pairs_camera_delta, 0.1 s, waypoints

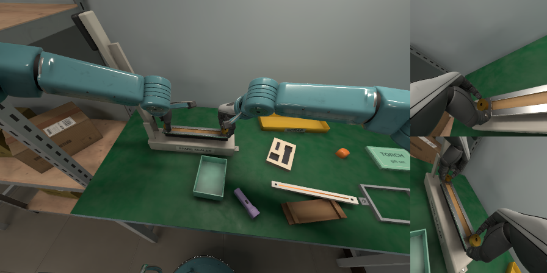R 73 -24 558, 1 67 74, -40 -68 61, 19, tips 15 23 125, 15 70 125, 7 43 73. L -141 -43 574, 0 66 75, 39 69 -61, 19, tips 15 -23 124, 15 -71 126, 6 -43 72. Base. Camera 512, 0 -66 -75

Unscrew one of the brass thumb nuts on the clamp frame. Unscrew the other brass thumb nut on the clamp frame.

R: position x=+0 y=-2 z=+1 rotation rx=+0.0 ry=+18.2 rz=+20.6 grip=+1 thumb thumb_x=+0 thumb_y=+0 thumb_z=+0 index index_x=+0 index_y=+0 index_z=+0 middle middle_x=+0 middle_y=+0 middle_z=+0 | L: position x=+0 y=+0 z=+0 rotation rx=-0.5 ry=+17.9 rz=+19.5 grip=+1 thumb thumb_x=+0 thumb_y=+0 thumb_z=+0 index index_x=+0 index_y=+1 index_z=+0 middle middle_x=+0 middle_y=-1 middle_z=+2 | base forward=+0 left=+0 turn_left=+0.0
